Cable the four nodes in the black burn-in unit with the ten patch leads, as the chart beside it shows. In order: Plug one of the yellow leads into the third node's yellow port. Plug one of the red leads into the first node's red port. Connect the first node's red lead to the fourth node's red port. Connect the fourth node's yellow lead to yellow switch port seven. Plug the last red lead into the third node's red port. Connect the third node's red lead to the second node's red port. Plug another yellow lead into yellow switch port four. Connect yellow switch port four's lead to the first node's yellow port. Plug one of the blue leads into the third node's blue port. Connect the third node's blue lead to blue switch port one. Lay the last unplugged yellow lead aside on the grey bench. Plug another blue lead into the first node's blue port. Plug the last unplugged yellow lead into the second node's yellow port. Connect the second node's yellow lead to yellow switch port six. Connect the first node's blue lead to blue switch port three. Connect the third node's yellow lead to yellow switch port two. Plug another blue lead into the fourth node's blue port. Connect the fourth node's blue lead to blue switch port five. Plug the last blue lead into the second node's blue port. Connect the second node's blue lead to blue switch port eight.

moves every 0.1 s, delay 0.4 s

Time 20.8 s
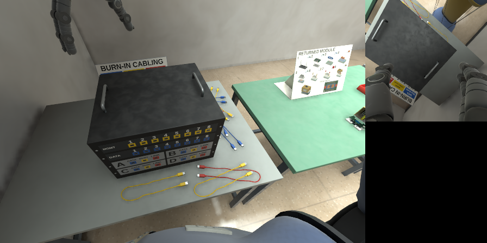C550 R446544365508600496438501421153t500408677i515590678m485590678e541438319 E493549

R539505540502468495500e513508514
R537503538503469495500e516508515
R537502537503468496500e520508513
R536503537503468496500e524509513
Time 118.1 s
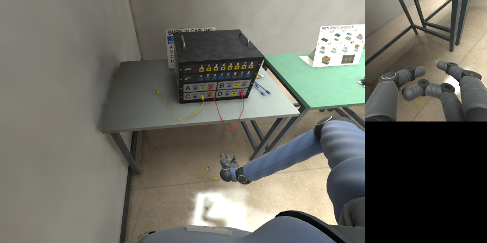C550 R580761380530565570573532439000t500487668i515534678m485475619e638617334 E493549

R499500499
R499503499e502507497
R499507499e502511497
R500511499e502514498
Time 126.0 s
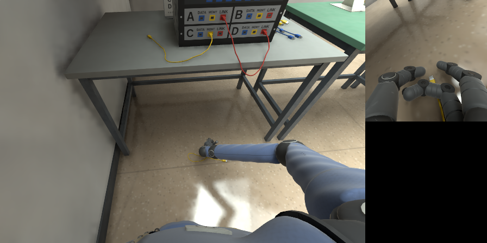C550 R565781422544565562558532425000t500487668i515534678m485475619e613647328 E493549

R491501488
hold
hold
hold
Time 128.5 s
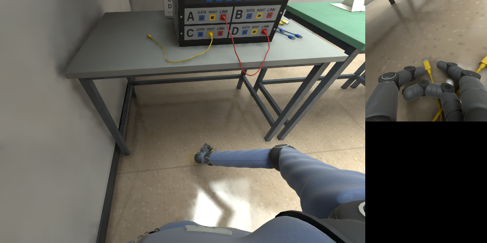C550 R558788414545565561556532424000t500487668i515535678m485475619e607653326 E493549

Rt500507495
Rt500508494i500496501
Rt500506494i500495500
Rt500501499
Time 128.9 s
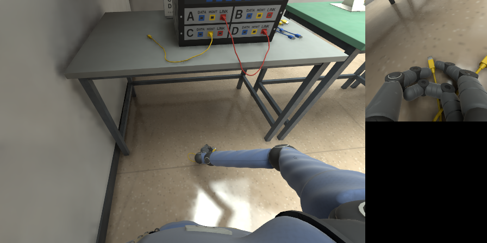C550 R558789413545565561556533424000t500501665i515529679m485475619e607653326 E493549

Rt500498500i500496500
Rt500495502i500495501
Rt500495502i500495501
Rt500496503i500496501
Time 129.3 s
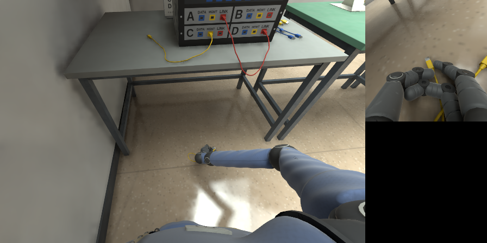C550 R558789413545565561556533424000t500507659i515526680m485476619e607653326 E493549

Rt500500503i500497500
hold
Rt500489506i500509498
Rt500487503
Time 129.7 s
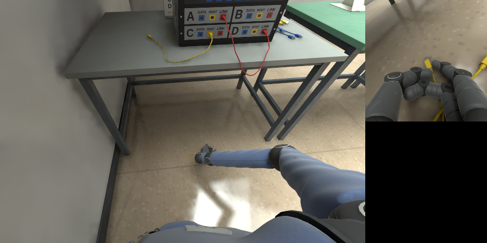C550 R558789413545565561556533424000t500503661i515522681m485475619e607653326 E493549

Rt500489500
Rt500489500i500501498
Rt500488500i500497498
Rt500485503
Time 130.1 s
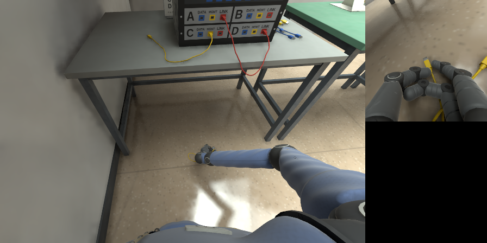C550 R558789414545565562556533424000t500497666i515523680m485475619e607653326 E493549

Rt500488503i500498500
Rt500493502
hold
hold
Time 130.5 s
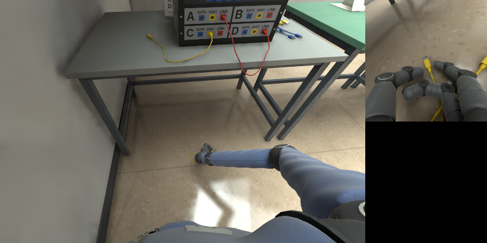C550 R558789414545565562556533424000t500482667i515526678m485475619e607653326 E493549

R500492500
R500486500
R500483500
R499485500
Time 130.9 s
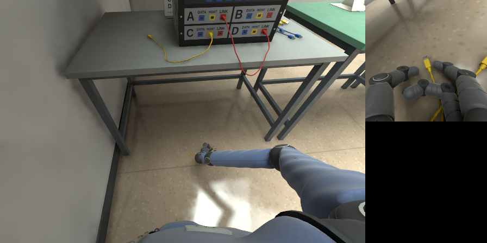C550 R558789414545565562556533424005t500473669i515525678m485475619e607653326 E493549

R500490501
hold
hold
hold
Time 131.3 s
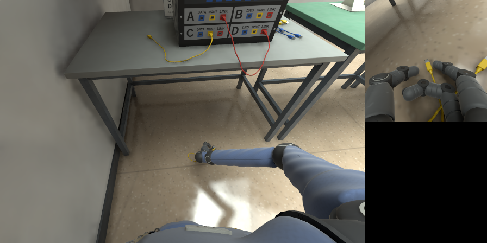C550 R558784413545565562556533424005t500472669i515525678m485475619e610651326 E493549

hold
Ri500496500
hold
hold
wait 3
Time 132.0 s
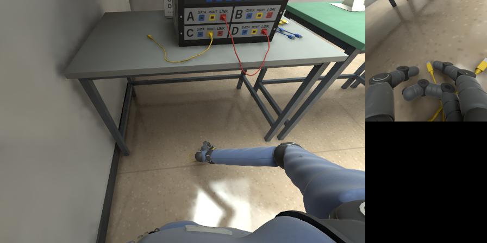C550 R558782414545565561556533424005t500472669i515524678m485475619e611650326 E493549

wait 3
R502501501500504500500
R504504503500507500500
R504509502500507499500
R502512501500505499500
R500511500
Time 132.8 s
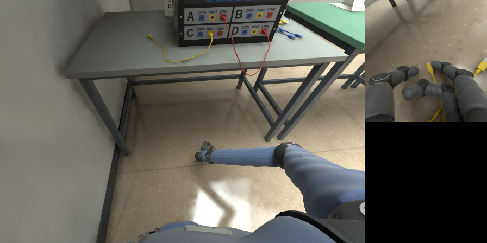C550 R558782414545565561556533424003t500472669i515521678m485475619e611650326 E493549

R501508501
hold
hold
hold
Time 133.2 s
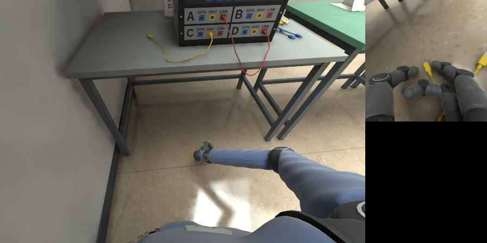C550 R560787414551565557549532419003t500472669i515521678m485475619e606655324 E493549

hold
R500501500
R500502500
R499501499
hold
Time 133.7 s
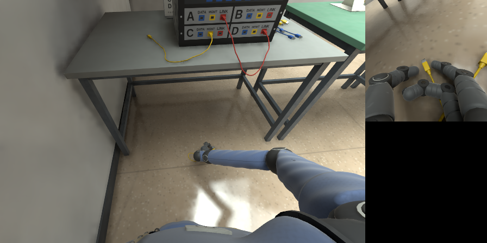C550 R560789415551565557549532419003t500472669i515521678m485475619e604656324 E493549

hold
Rt500514501
Rt500517499i500487498
Rt500517498i500482492
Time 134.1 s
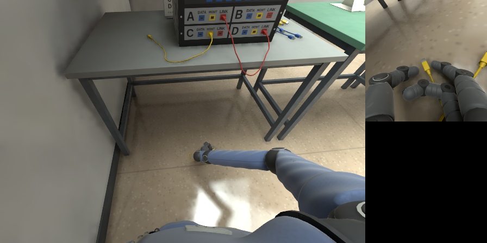C550 R560790415551565557549532419003t500472669i515520678m485475619e603656324 E493549

Rt500519495
Rt500521491i500488493
Rt500521489i500487494
Rt500517490i500483493
